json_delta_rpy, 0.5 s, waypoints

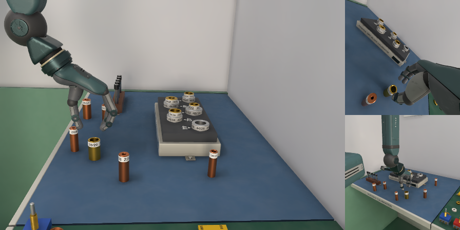R 438 -142 87, 0 0 -100, 92 -39 0, 37, tips 15 21 125, 23 73 125, 7 73 125. Camera 284 -807 356, 45 83 -34, 89 -46 5

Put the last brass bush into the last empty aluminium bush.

{"arm": {"position": {"x": 2.7, "y": -1.6, "z": -37.1}, "rotation": {"roll": -0.1, "pitch": 0.1, "yaw": 0.0}, "thumb": {"thumb_x": -0.1, "thumb_y": 0.1, "thumb_z": 0.0}, "index": {"index_x": 0.1, "index_y": 0.1, "index_z": 0.0}, "middle": {"middle_x": 0.0, "middle_y": 0.5, "middle_z": 0.0}}}
